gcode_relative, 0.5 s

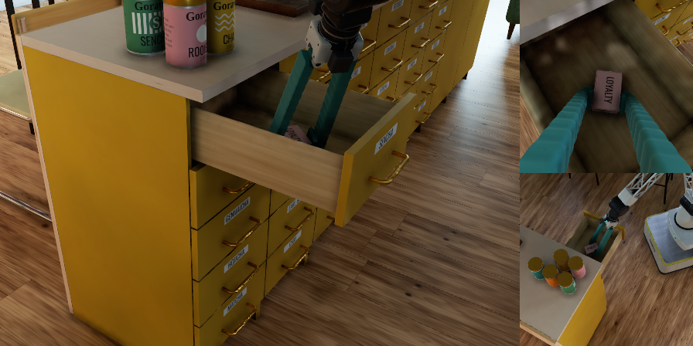R 864 168 36, 44 4 -90, 8 -100 0, 59. Camera -87 478 575, 83 -21 -53, -22 -98 4

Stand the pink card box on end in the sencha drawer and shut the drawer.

G91 G1 X1.4 Y-0.2 Z13.0 A0.4 B0.3 C-0.5 S49.3
